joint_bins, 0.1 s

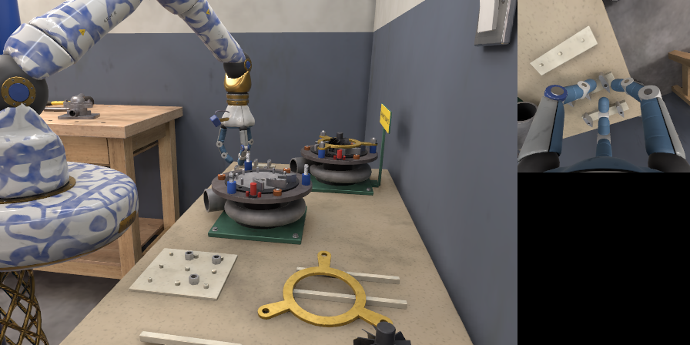R joints -55 46 7 84 -6 52 -60, 334 461 45, -1 -1 -100, -56 83 0, 26, tips 0 -21 147, 18 10 146, -18 11 147. Torso joints 522. Base. Camera 580 -574 317, -17 94 -28, 98 18 1

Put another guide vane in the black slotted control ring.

128 130 128 129 128 126 128 47 128 128 128 128 128 128 128 128 128 128 128 128 128
